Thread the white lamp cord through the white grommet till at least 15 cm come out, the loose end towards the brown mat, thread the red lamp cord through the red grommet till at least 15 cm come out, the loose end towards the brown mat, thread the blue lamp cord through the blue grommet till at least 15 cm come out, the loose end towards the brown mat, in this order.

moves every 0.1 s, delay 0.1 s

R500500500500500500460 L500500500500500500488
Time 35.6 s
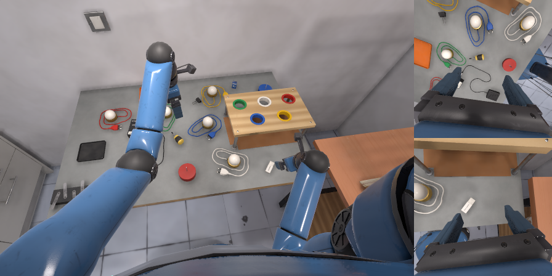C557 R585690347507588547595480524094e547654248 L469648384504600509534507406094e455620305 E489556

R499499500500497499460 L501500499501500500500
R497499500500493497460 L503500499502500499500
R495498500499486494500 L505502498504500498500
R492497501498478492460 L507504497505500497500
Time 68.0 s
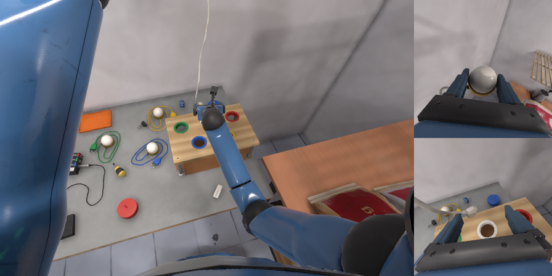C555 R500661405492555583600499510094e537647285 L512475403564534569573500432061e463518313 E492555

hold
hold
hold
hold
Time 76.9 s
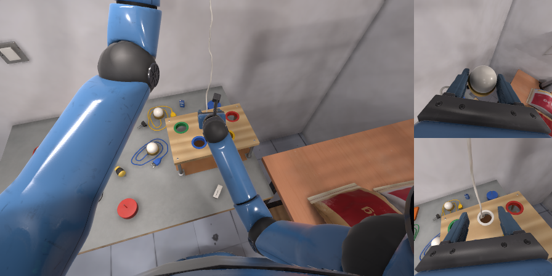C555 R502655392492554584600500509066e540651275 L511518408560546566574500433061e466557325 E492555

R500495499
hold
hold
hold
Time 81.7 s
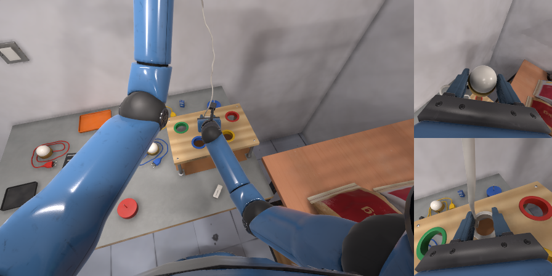C555 R500682406492553584600500509055e537648284 L511552409557553563574500433061e466583323 E492555

R504495473
R505491465
R505480467
R504468476
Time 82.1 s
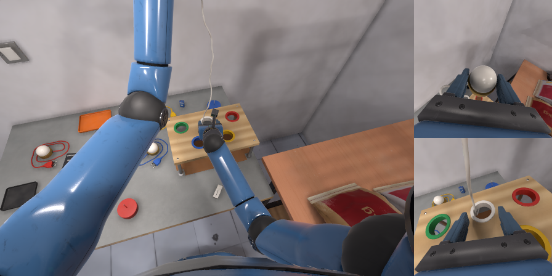C555 R502678394492553584600500509066e541652273 L511552409557553563574500433061e466583323 E492555

R502458489
R500454499
R499454503
R499458503
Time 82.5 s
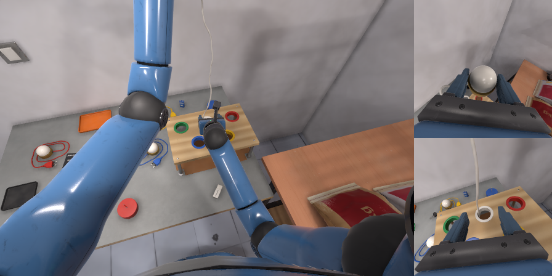C555 R502659391492553584600500509066e541652273 L511552409557553563574500433061e466583323 E492555

R500469502
R501479500
R501490499
hold
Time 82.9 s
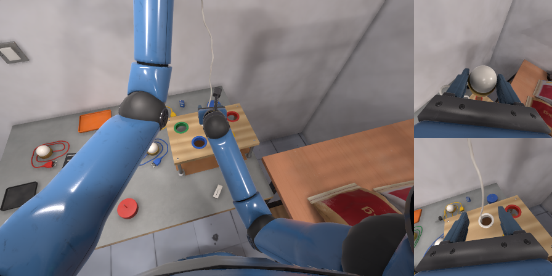C555 R502650392492553584600500509066e539651277 L511552409557553563574500433061e466583323 E492555

R500499500
hold
R499500501500500500494
R499500506
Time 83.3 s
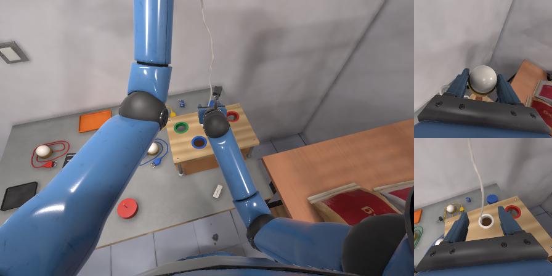C555 R502650392492553584600500509066e539651277 L511552409557553563574500433061e466583323 E492555

R500499512
R500500521
R499500528500500500460
R500500525500500500460
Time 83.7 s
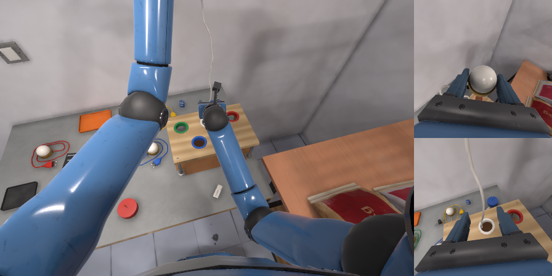C555 R502650401492553584600500509046e537648284 L511552409557553563574500433061e466583323 E492555

R500499518500500500460
R500499508500500500468
R500499501
hold
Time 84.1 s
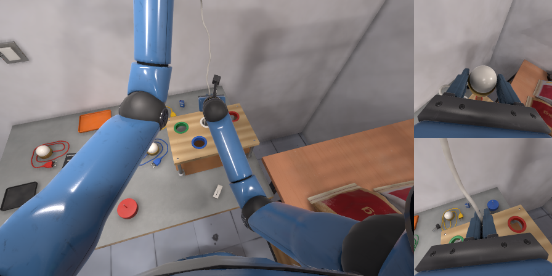C555 R502650406492554584600500509008e536646287 L511552409557553563574500433061e466583323 E492555

R500500498 L500499498
R500507499 L500507499
R499517500 L500516499
R499526502 L500525500
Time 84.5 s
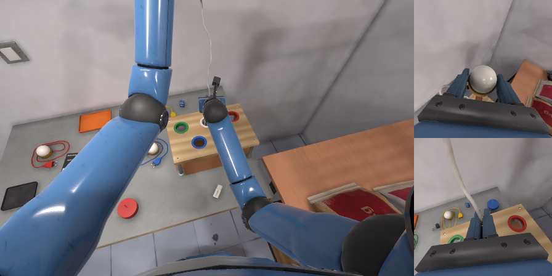C555 R502654406492554584600500509008e536647287 L511555409557553563574500433061e466586322 E492555

R499532502 L499531500
R499536501 L499534499
R499536500 L500534498
R499535500 L500534498
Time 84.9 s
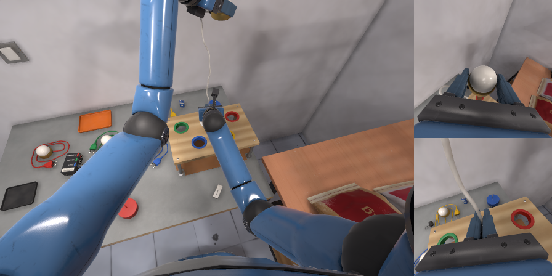C555 R501669407492553584600500509008e537648285 L511570409557553563574500433061e465598319 E492555

R499534501 L500533498
R499529501 L500527499
R499521500500500500518 L500519499
R500510500 L500509499
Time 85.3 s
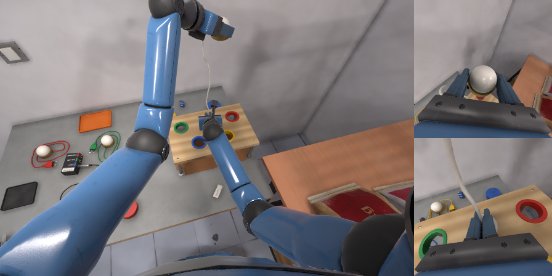C555 R501682408492553584600500509008e537647285 L511583409557553563574500433061e464607315 E492555

R500502499 L500502499
hold
hold
hold
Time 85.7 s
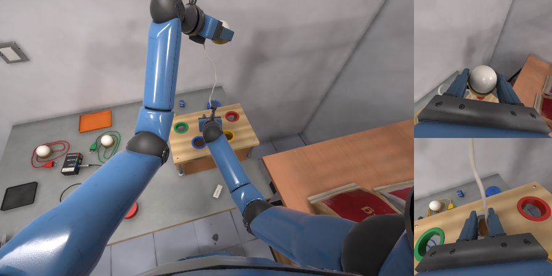C555 R501683408492553584600500509026e537647285 L511584409557553563574500433061e464607315 E492555

R500499498500500500514
R501498491
R502496481
R504492466501500500500
